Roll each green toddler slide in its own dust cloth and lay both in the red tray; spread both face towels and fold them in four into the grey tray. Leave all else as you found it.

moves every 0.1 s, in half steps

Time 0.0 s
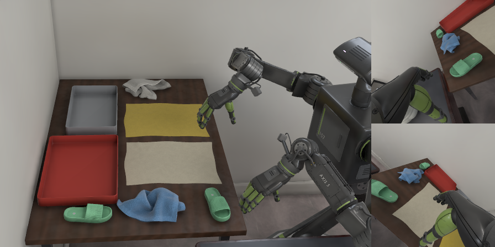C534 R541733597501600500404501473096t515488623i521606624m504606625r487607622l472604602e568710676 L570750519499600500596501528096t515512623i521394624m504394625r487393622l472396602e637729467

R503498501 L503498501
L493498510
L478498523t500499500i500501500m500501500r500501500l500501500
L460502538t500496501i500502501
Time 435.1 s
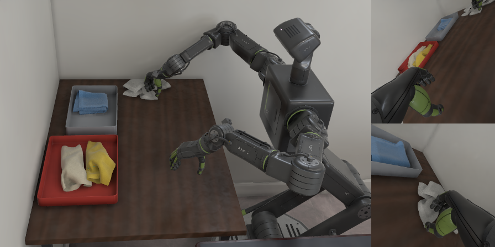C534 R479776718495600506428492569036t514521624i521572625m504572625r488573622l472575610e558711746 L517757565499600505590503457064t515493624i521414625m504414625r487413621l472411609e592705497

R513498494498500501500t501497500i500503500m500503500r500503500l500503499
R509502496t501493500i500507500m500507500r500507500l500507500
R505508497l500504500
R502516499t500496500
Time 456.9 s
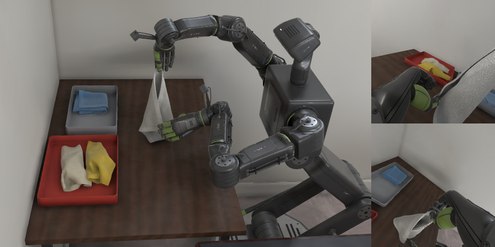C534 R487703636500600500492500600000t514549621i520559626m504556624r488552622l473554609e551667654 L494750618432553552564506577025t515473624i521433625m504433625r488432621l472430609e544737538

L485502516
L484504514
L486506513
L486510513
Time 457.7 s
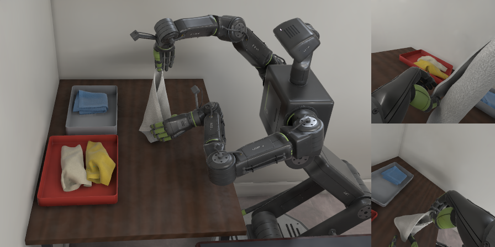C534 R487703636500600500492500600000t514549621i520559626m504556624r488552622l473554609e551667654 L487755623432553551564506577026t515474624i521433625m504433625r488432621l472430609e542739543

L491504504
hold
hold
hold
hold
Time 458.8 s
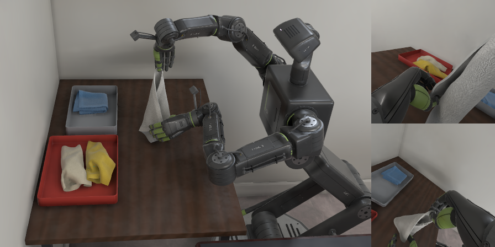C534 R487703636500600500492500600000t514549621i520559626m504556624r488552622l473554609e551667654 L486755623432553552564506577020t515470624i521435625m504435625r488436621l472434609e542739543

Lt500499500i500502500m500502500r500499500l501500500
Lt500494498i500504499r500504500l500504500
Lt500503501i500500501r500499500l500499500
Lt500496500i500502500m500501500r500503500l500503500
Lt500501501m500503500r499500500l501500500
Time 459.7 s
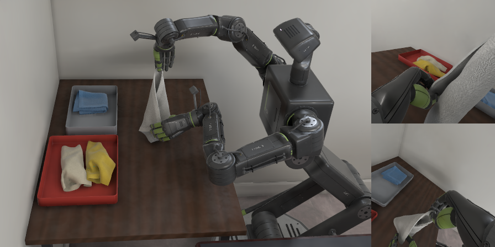C534 R487703636500600500492500600000t514549621i520559626m504556624r488552622l473554609e551667654 L486755623432553551564506577008t515463623i521441625m504439625r487442622l473440609e542739543

Lt500499500i500501500m500501500r500503500l500503500
Lt501492497i500505499m500504499r500503500
Lt502486494i499509497m500505498l500502500
Lt502483493i499510497m500506498r500502500
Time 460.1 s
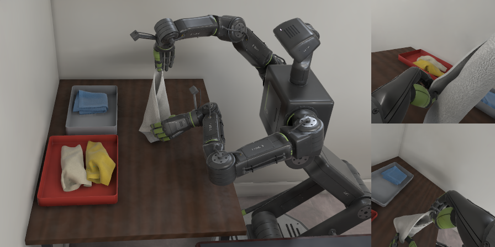C534 R487703636500600500492500600000t514549621i520559626m504556624r488552622l473554609e551667654 L486755623432553551564506577001t515459622i521443624m504443624r487445622l472443609e542739543

Lt503474487i499515494m500507497l500501500
Lt504473486i499516493m501507497l500501500
Lt504472486i499517493m501507497r500501500l500502500
Lm501508497
Lr500502500
Li501519493m500509497l500501500
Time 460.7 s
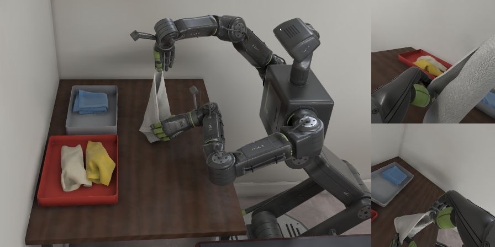C534 R487703636500600500492500600000t514549621i520559626m504556624r488552622l473554609e551667654 L486755623432553552564506577000t515458622i519442625m504444624r487446622l472445609e542739543

Lt504472485l500501500
Lt504471485i499519492r500501500l500501500
Lt502470484m501509496r500502500l500502500
Li497519492
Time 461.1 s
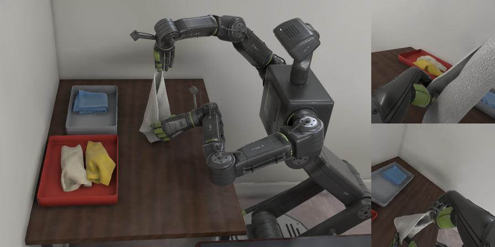C534 R487703636500600500492500600000t514549621i520559626m504556624r488552622l473554609e551667654 L486755623432553551564506577000t516459623i520443625m504445624r487449622l472446609e542739543

hold
hold
hold
R503500501500496500500 L497496495497504499500t502469484
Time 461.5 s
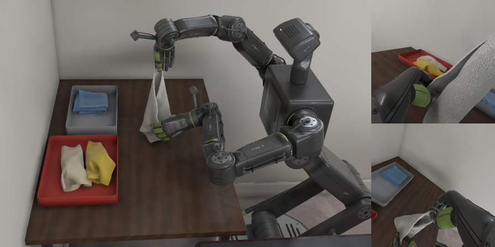C534 R487703636500600500492500600000t514549621i520559626m504556624r488552622l473554609e551667654 L486755623432553551564506577000t518459623i523444626m505445624r487450622l472448609e542739544

R503502501500492500500 L493492485497508495500
R503502501501488502500e501490517 L490488474496514491500
R502502499499484503500 L488488468494518487500m500509496l500501500
R503504501499484503500 L487484466496520486500
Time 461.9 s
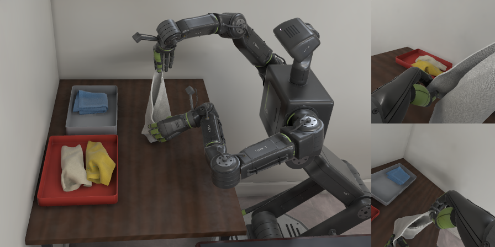C534 R486704636499600500483500599000t514549621i520559626m504556624r488552622l473554609e552665658 L484754618441559556571505570000t518459623i523443626m505445624r487450622l472448609e545736536

R503506501499484503500e502490523 L487484466496520486500r500501500
R504504498499482503500e495494528 L488484468495520489500i496520491
R502504499499482503500e494496531 L488482470493520490500
R503504501499480503500e494496534 L490482469491520491500m500509496
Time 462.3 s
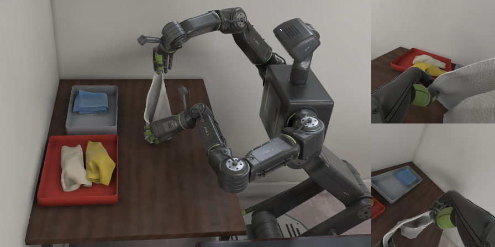C534 R487706635497600499471500596000t514549621i520559626m504556624r488552622l473554609e552663664 L481751611456566561581500559000t518459623i525444626m505446624r487451622l472449609e550730526

R503504501499478503500e493498536 L492482468490520493500t501468483
R503504501498476501500 L492482468489520494500
R503504501498478501500e496496530 L492480473489520494500
R503502501499478503500 L492478473489520494500
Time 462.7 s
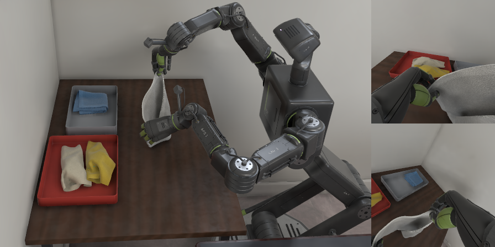C534 R487707635497600498456500590000t515549621i520559626m504556624r488552622l473554609e551662671 L480748605467572561588500547000t518459623i526444626m504447624r487451622l472449609e554725520

R503504501499476503500 L495480474489520496500
R503504503499476503500 L493478475489520496500e512474488
R503504501498478501500 L494478477488520497500e509470491
R501504502498478501500e493506528 L494476478488520497500e506478495
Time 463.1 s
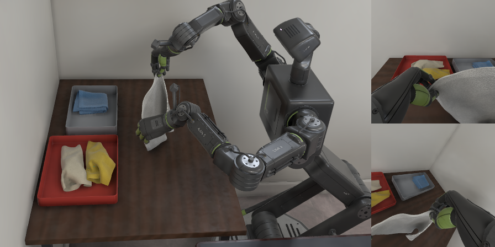C534 R487708635495600496440500580000t515549621i520559626m504556624r488552622l473554609e552660677 L478744598480579558595500531000t517458623i526445625m504447624r487451622l472449609e557719517

R503504501498478501500e487510534 L495476480488520497500e504484498
R501502502499478503500 L493474481486520498500
R501504502499478503500 L494476483486520498500
R503502501498478501500 L497474484488520499500
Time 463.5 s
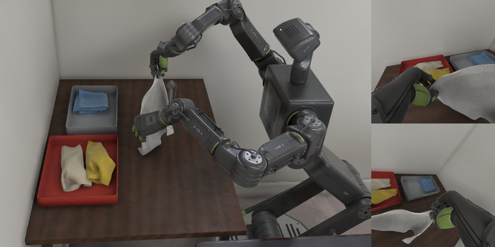C534 R486709635495600495427500569000t515549621i520559626m504556624r488552622l473554609e551661684 L477740593491585552599500517000t517458623i526445625m504447624r487451622l472449609e557716517

R504504500498476501500 L497472484488520499500
R503504501498476501500 L495474485487520500500
R501504502498478501500 L496474486487520500500
R501504502498478501500 L497474488487520501500
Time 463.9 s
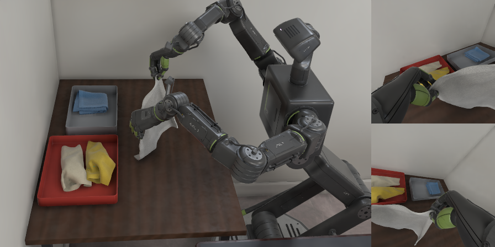C534 R487711634495600493416500555000t515549621i520559626m504555624r488552622l473554609e551662690 L476734589499589545600500502000t517458623i526445625m504447624r487451622l472449609e556713518

R503504501496476502500 L497474488487520501500
R503504501496476502500 L498472490487520501500
R503504501498476501500 L498470492486520502500
R503504501498476501500 L498470492486520502500
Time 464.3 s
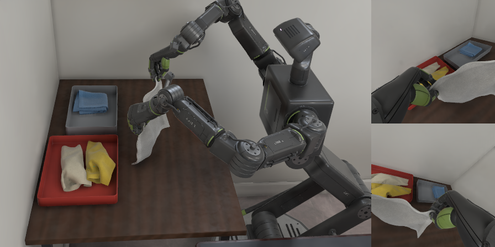C534 R487712634496599491408500539000t515549621i520559626m504555624r488552622l473554609e550664696 L475729586504593535599501486000t517458623i526445625m504447624r487451622l472449609e555710521

R501504502498476501500 L499472494487520501500
R501504502498476501500 L500472496488520503500
R503504501498476501500 L500470496489520505500
R502504499498476501500 L500470496489520505500
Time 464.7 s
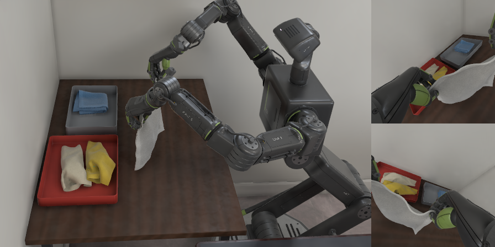C534 R487713634498599489402500521000t515549621i520559626m504555624r488552622l473554609e549667702 L475723585507596526596501471000t517457623i526445625m504447624r487451622l472449609e553706524

R502504499498476501500 L501470497488520503500
R501504502498476501500 L501470497486520504500
R503504501497478499500 L500472500487520506500
R502502499497482499500 L500476500491514504500
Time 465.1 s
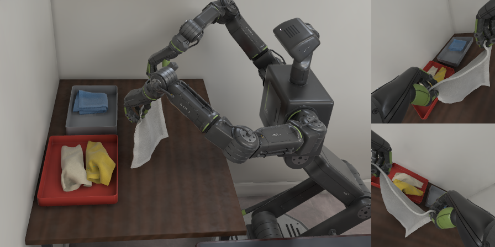C534 R487715634500599487400500504000t515549621i520559626m504555624r488552622l473554609e548670707 L475717583507599515590500457000t517457623i526445625m504447625r487451622l472449609e551703528

R502502499498486501500 L503482501495510503500i493519492e497482512
L504490500496506502500
Li492518492m501509496
Li491515493r500501500l500501500
